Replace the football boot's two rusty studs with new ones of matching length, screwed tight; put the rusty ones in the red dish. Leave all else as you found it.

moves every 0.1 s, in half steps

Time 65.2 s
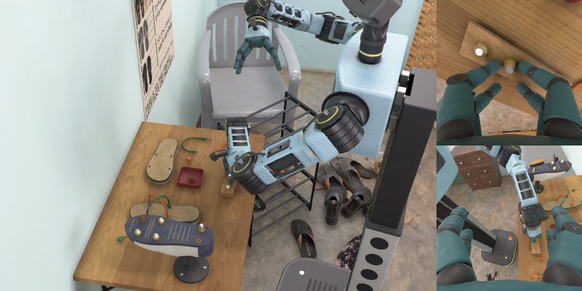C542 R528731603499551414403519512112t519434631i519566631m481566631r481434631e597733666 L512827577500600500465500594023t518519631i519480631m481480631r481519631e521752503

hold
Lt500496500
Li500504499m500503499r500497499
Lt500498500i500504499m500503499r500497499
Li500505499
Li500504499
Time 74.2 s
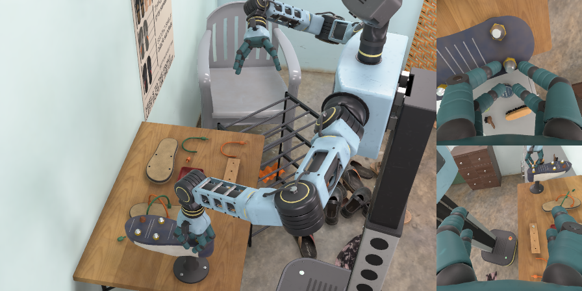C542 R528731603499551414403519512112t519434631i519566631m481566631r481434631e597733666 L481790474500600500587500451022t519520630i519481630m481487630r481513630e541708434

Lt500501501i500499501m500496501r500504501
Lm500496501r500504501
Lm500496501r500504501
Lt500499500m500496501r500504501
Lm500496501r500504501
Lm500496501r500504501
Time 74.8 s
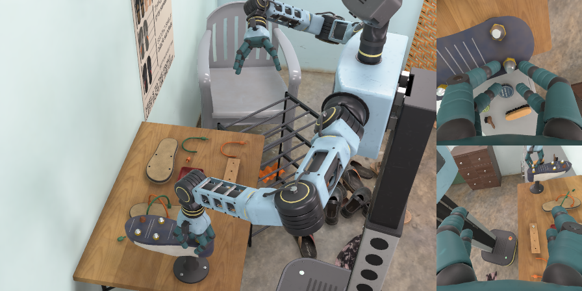C542 R528731603499551414403519512112t519434631i519566631m481566631r481434631e597733666 L481790474500600500587500451023t519520631i519481631m481481631r481518631e541708434

Lm500496501r500504501
Lm500496501r500504501
Lm500496501r500504501
Lm500496501r500504501
L504498501m500496501r500504501
Lm500496501r500504501
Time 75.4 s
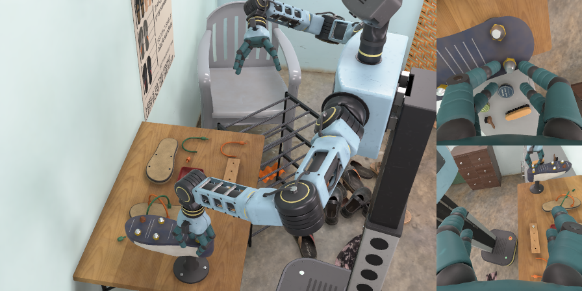C542 R528731603499551414403519512112t519434631i519566631m481566631r481434631e597733666 L482790474500600500587500451023t519520631i519481631m481474633r481525633e541708434

Lm500496500r500504500
Lm500496500r500504500
Lm500496500r500504500
Lm500496500r500504500
Lm500496500r500504500
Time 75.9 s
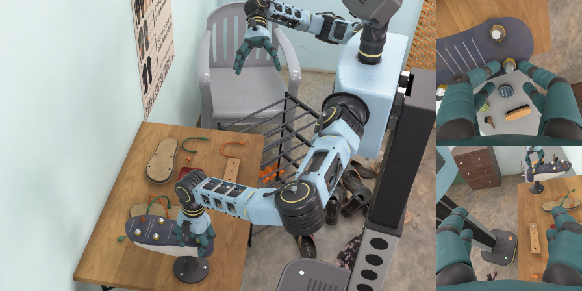C542 R528731603499551414403519512112t519434631i519566631m481566631r481434631e597733666 L482790474500600500587500451023t519520631i519481631m481470633r481529633e542708434

L504486501m500490500r500510500
L504464501m500490500r500510500
L506456500500476500500m500490500r500510500
L513466498500430500500m500490499r500510499
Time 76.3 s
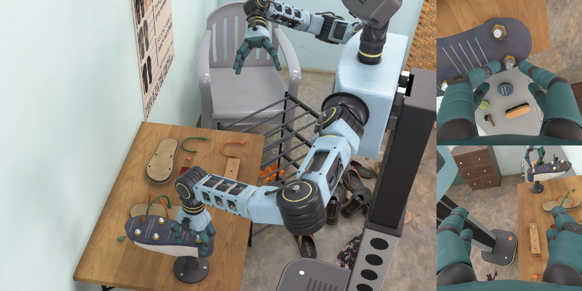C542 R528731603499551414403519512112t519434631i519566631m481566631r481434631e597733666 L482786474500600500589500454023t519520631i519481631m481461633r481539633e542707433

L520482496500390500500m500490499r500510499
L524492497500364500500m500490499r500510499
L525496502500354500500m500490498r500510498
L525498506500352500500m500490498r500510498
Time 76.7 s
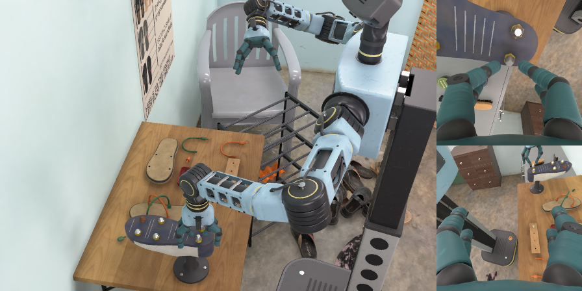C542 R528731603499551414403519512112t519434631i519566631m481566631r481434631e597733666 L485784474500600500598500518023t519520631i519481631m481450632r481550632e545704432

L523498512500350500500m500490498r500510498
L522500518500350500500m500490497r500510497
L516498520500350500500m500490497r500510497
L514500521500350500500m500490497r500510497
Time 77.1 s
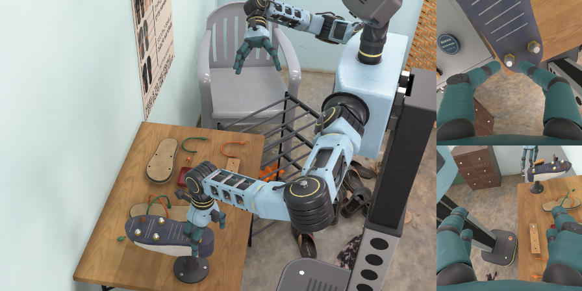C542 R528731603499551414403519512112t519434631i519566631m481566631r481434631e597733666 L488784476500600500553500585023t519520631i519481631m481439629r481561629e545703432

L510498522500350500500m500490496r500510496
L504500525500350500500m500491496r500509496
L498498525500350500500m500492497r500508497
L492498523500350500500
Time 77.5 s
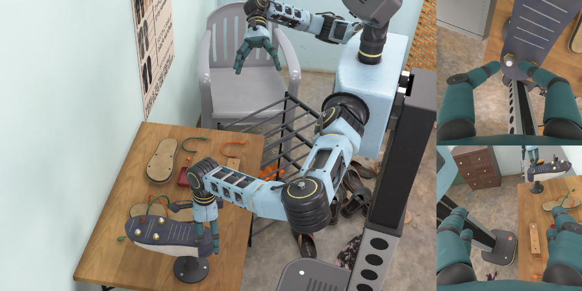C542 R528731603499551414403519512112t519434631i519566631m481566631r481434631e597733666 L488784480500600500472500596023t519520631i519481631m481429625r481571626e544705433

L489498520500350500500m500496499r500504499
L485500518499350502500m500496498r500504498
L483500513499350502500m500496498r500504498
L480500508499350502500r500504498
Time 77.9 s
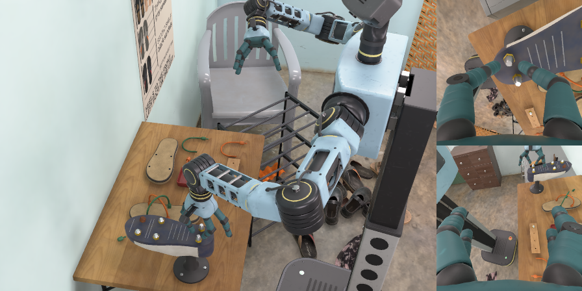C542 R528731603499551414403519513112t519434631i519566631m481566631r481434631e597733666 L486784482500600500415500553023t519520631i519481631m481424624r481575624e541708434

L480498504500350500500r500503499
L479498499500350500500m500498499
L479498493500350500500r500502499
L480498489500350500500m500498500r500503499
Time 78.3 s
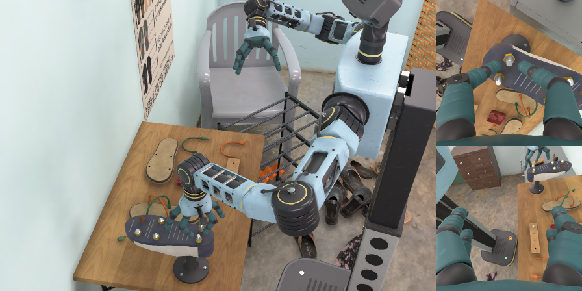C542 R528731603499551414403519513112t519434631i519566631m481566631r481434631e597733666 L482784482500600500407500462023t519520631i519481631m481421623r481579623e539710435

L484498484499350502500m500498500
L487498481499350502500
L492504479499352502500m500497498r500503498
L497514478500352500500m500496498r500503498
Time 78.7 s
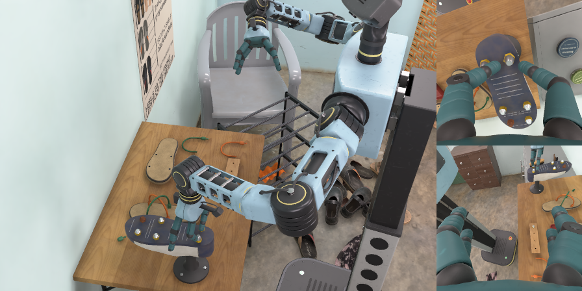C542 R528731603499551414403519512112t519434631i519566631m481566631r481434631e597733666 L480784480500600500466500406023t519520631i519481631m481419622r481582622e539711435

L502524475500350500500m500496498
L508530477500350500500r500502499
L509526480500374500500m500497498
L508516488500420500500m500496497r500502499
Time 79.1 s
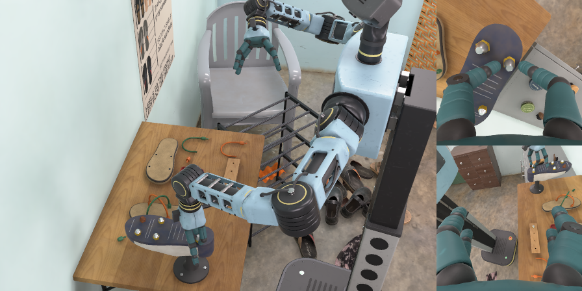C542 R528731603499551414403519512112t519434631i519566631m481566631r481434631e597733666 L480789476500600500545500410023t519520631i519481631m481415620r481585620e540710434

hold
Lr500502499
Lm500498499r500502499
Lr500502499
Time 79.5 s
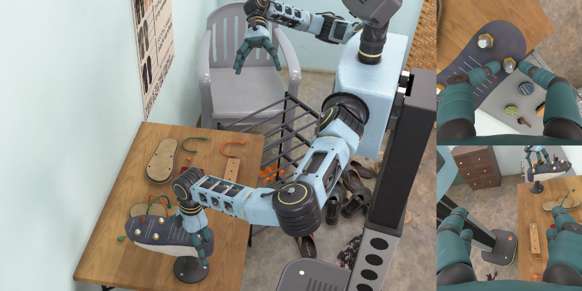C542 R528731603499551414403519512112t519434631i519566631m481566631r481434631e597733666 L480789475500600500559500419023t519520631i519481631m481412618r481587619e540710434

Lr500502498
Lm500497498r500503498
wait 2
Lr500502498
Lt500494500i500505501
Lt500492500i500505500r500501499
Lt500492500i500506500
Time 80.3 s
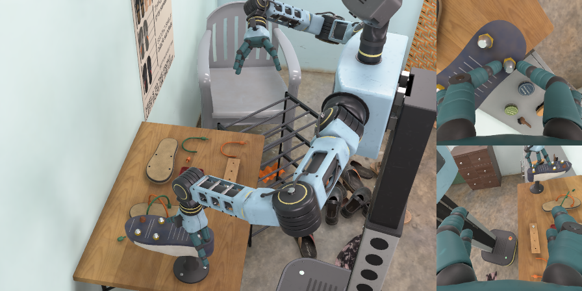C542 R528731603499551414403519512112t519434631i519566631m481566631r481434631e597733666 L480789475500600500559500419016t519516631i519483632m481408615r481592615e540710434

Lt500491499i500507498m500500499
Lt499491499i500508498
Lt499490498
hold
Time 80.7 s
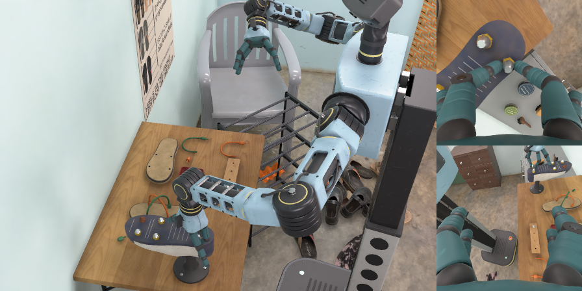C542 R528731603499551414403519512112t519434631i519566631m481566631r481434631e597733666 L480789475501600500559500419014t518513633i519483632m481409616r481592615e540710434

Lm500500501
hold
Lm500499500
hold
hold
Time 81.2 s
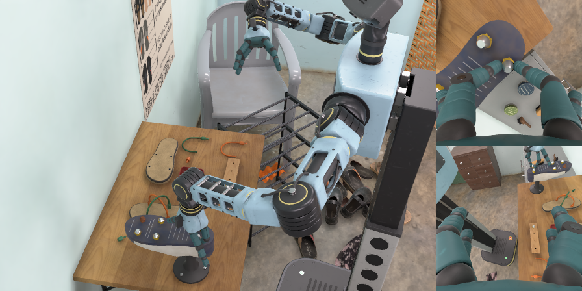C542 R528731603499551414403519512112t519434631i519566631m481566631r481434631e597733666 L480789475501600500559499419014t518513633i519483632m481408615r481592615e540710434

L497500509501548503500
L494500519501598503500
L494500525499638502500
L499500529500654500500
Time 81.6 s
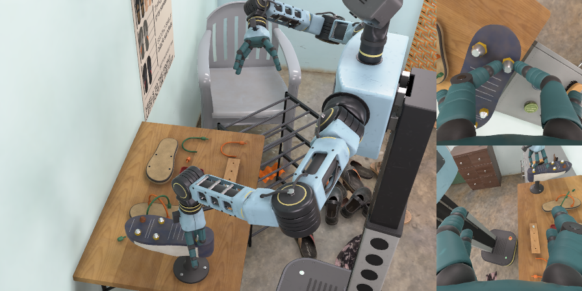C542 R528731602499551414403519513112t519434631i519566631m481566631r481434631e597733666 L480789477500600500522500402014t518513633i519483632m481408615r481592615e539711435

L505500529500658500500
L511500529500660500500
L516500527500660500500
L522500522500660500500
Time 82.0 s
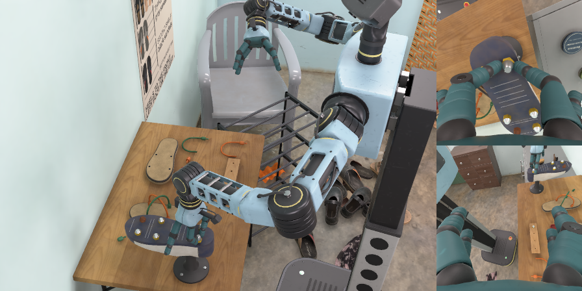C542 R528731603499551414403519513112t519434631i519566631m481566631r481434631e597733666 L480789481500600500439500421014t518513633i519483632m481408615r481592615e538713436

L526500517500662500500
L530500510500662500500
L532500504500662500500
L532500498500660500500
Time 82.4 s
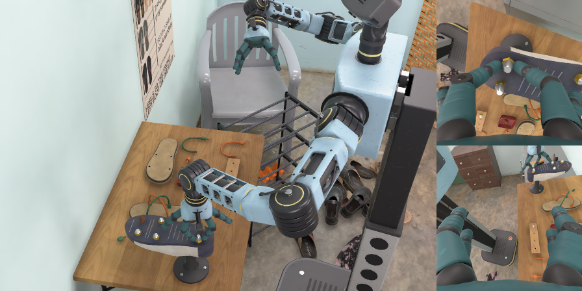C542 R528731603499551414403519513112t519434631i519566631m481566631r481434631e597733666 L483789483500600500401500487014t518513633i519483632m481408615r481592615e539712435

L530500491500660500500
L528500486501660498500
L523500480501660498500
L518500477500660500500
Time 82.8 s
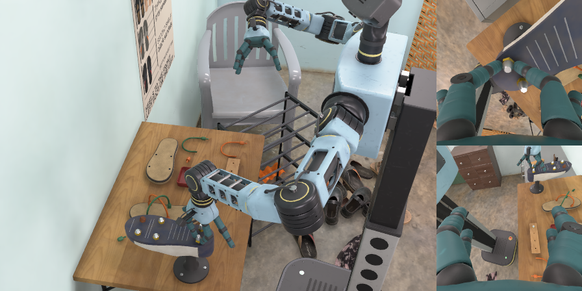C542 R528731603499551414403519512112t519434631i519566631m481566631r481434631e597733666 L487789482500600500436500577014t518513633i519483632m481408615r481592615e542708434

L513500473500660500500
L506502470500660500500
L499500470498660499500
L492500472498660499500
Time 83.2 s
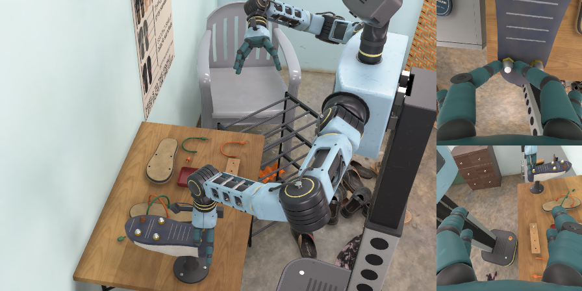C542 R528731603499551414403519512112t519434631i519566631m481566631r481434631e597733666 L489789478500600500519500598014t518513633i519483632m481408615r481592615e544704433

L487500475500660500500
L482502477500660500500
L478502482500660500500
L476500490499660502500
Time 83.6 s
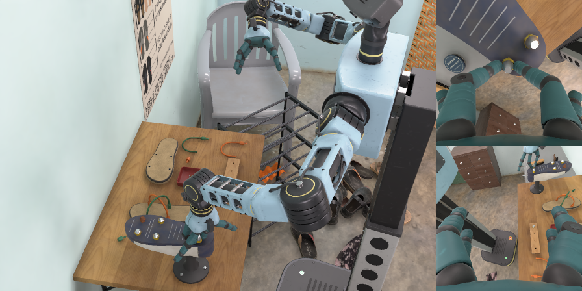C542 R528731603499551414403519512112t519434631i519566631m481566631r481434631e597733666 L487789475500600500583500556014t518513633i519483632m481408615r481592615e544704433

L474500496499660502500
L475500500499652502500
L480500502500612500500
hold
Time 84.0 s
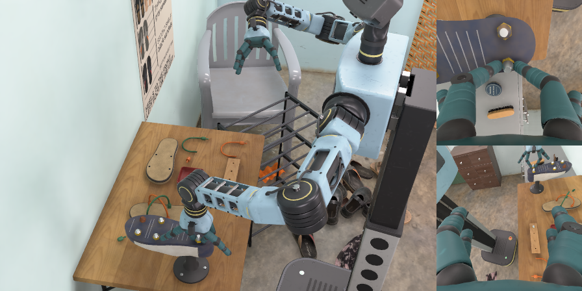C542 R528731603499551414403519512112t519434631i519566631m481566631r481434631e597733666 L483789474500600500594500467014t518513633i519483632m481408615r481592615e542707433

L495500503
L499500502499508502500
L499500502
hold
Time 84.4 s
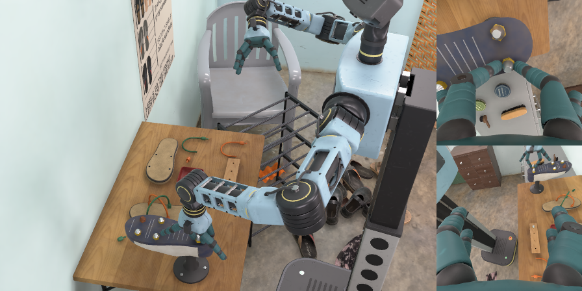C542 R528731603499551414403519512112t519434631i519566631m481566631r481434631e597733666 L482789474500600500590500456014t518513633i519483632m481408615r481592615e542708433

Lt500506499i500497500m500497497
Lt500505498i500496500
Lt500505498i500495500
Lt500505498i500498500m500499499
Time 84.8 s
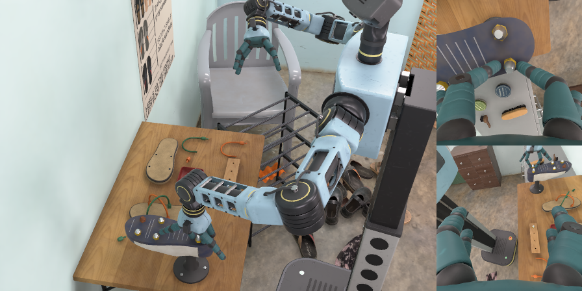C542 R528731603499551414403519513112t519434631i519566631m481566631r481434631e597733666 L482790474500600500590500456021t518518631i519480632m481406613r481592615e542708434

Lt500507501i500501500
Lt500504501
Lt500500501i500501499
hold
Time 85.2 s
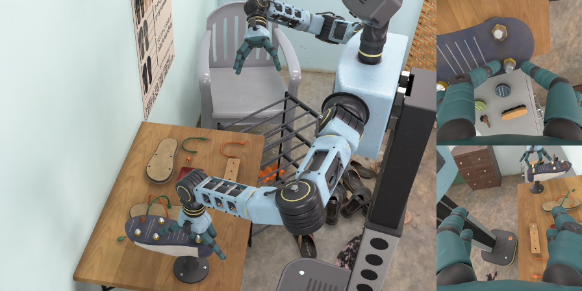C542 R528731603499551414403519513112t519434631i519566631m481566631r481434631e597733666 L482790474500600500590500456026t518523632i519481632m481405613r481592615e542707434

Lt501497500
hold
hold
Lt500500499
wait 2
L509492499500452500500
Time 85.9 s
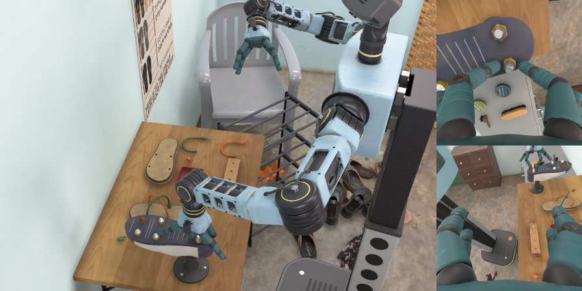C542 R528731603499551414403519512112t519434631i519566631m481566631r481434631e597733666 L482790474500600500590500456023t519520631i519481631m481405613r481592615e542708434

L518488497500402500500
L526486498500362500500
L529488501500346500500
L527492507500342500500
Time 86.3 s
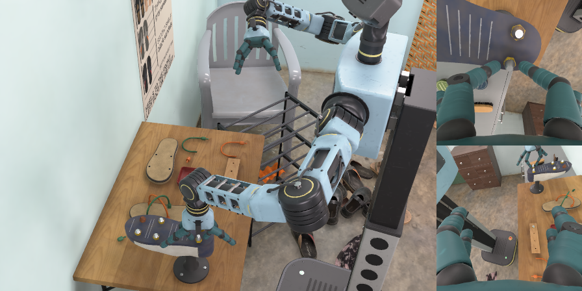C542 R528731603499551414403519512112t519434631i519566631m481566631r481434631e597733666 L485788474500600500598500517024t519520631i519481631m481405613r481592615e543704433

L525496513500342500500e506498496
L522498518500340500500
L516498522502340501500
L513500523502340501500
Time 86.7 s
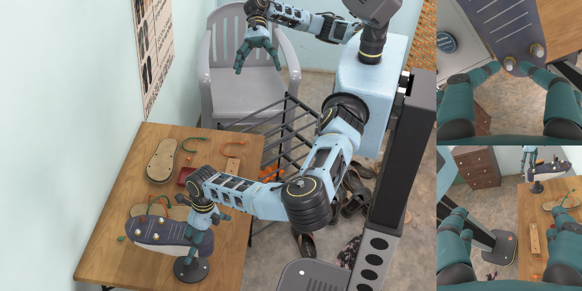C542 R528731603499551414403519512112t519434631i519566631m481566631r481434631e597733666 L488788476500600500549500587024t519520631i519481631m481405613r481592615e544704432

L506500525500340500500
L502500526500340500500
L496498526500340500500
L491498522500340500500
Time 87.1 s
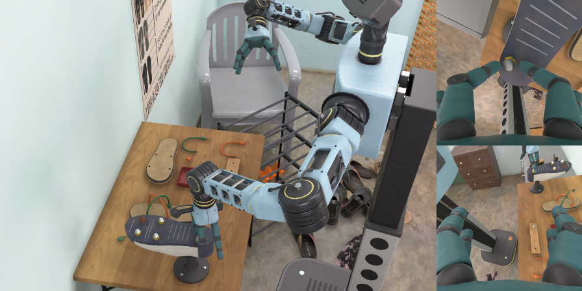C542 R528731603499551414403519512112t519434631i519566631m481566631r481434631e597733666 L488788479500600500473500596024t519520631i519481631m481405613r481592615e543706433

L485498518500340500500
L482498515500342500500
L480498510500342500500
L477498505499340502500
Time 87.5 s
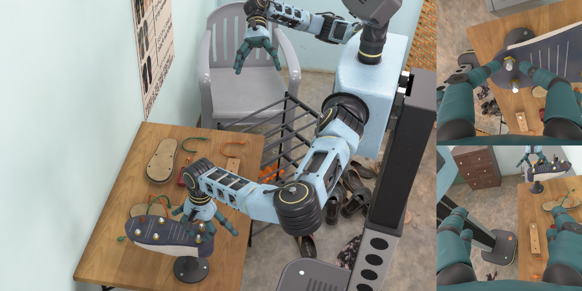C542 R528731603499551414403519513112t519434631i519566631m481566631r481434631e597733666 L485788483500600500404500529024t519520631i519481631m481405613r481592615e540710434

L477500499499340502500
L478500495500340500500
L480500489500340500500
L484498484500340500500
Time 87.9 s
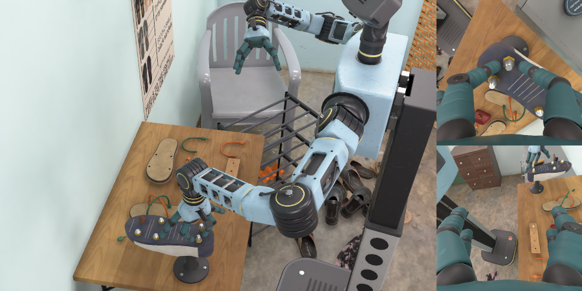C542 R528731603499551414403519513112t519434631i519566631m481566631r481434631e597733666 L482788482500600500411500454024t519520631i519481631m481405613r481592615e539712435

L487498481500342500500
L493500477500342500500
L497502476499342502500
L504508476499340502500
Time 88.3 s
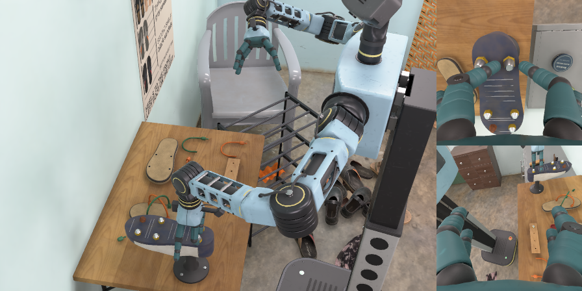C542 R528731603499551414403519512112t519434631i519566631m481566631r481434631e597733666 L479788479500600500480500402024t519520631i519481631m481405613r481592615e539712435

L508512477500348500500
L508510484500390500500
L505504491500438500500
hold
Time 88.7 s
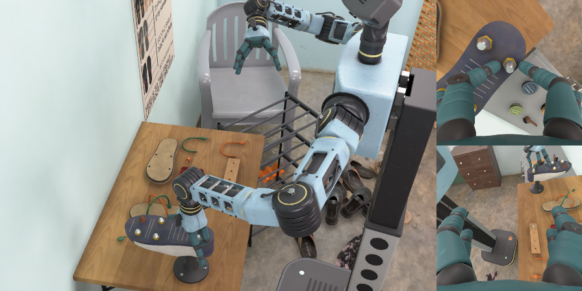C542 R528731603499551414403519512112t519434631i519566631m481566631r481434631e597733666 L480790476500600500555500417024t519520631i519481631m481405613r481592615e540710434

hold
hold
hold
Lt500493501i500506500
hold
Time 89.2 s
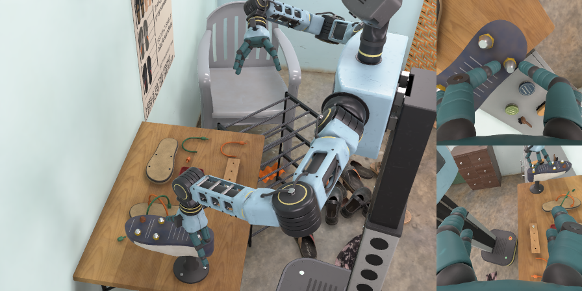C542 R528731603499551414403519512112t519434631i519566631m481566631r481434631e597733666 L480790476500600500558500419023t519520631i519481631m481405613r481592615e540710434

Lt500492500
Lt500490499i500507499
Lt500489498i500508498
L502500501
hold
Li500509497
hold
